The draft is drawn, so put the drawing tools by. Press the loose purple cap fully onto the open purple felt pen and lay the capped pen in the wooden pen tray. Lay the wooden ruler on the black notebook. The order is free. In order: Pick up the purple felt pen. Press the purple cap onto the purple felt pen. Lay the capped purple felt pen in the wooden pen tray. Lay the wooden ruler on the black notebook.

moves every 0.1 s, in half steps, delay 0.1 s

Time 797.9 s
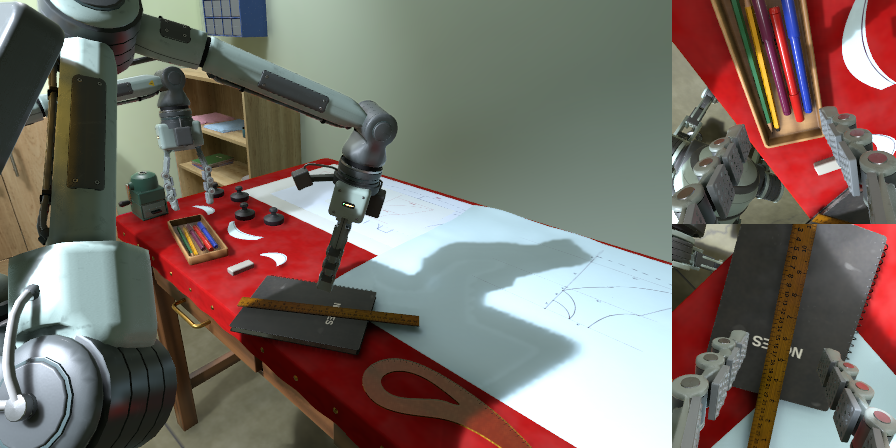C525 R499590401476597504517500599060e440500368 L422587466510598484586500551060e355538418

hold
hold
hold
hold
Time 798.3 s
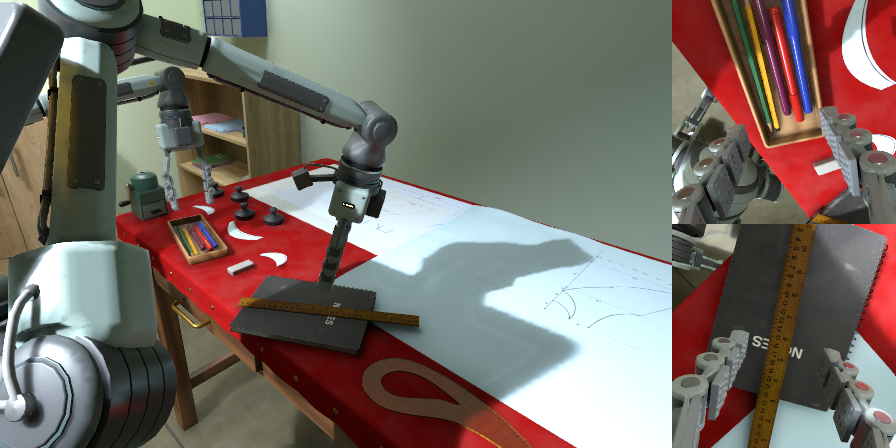C525 R499590401476597504517500599060e440500368 L422587466510598484586500551060e355538418

done
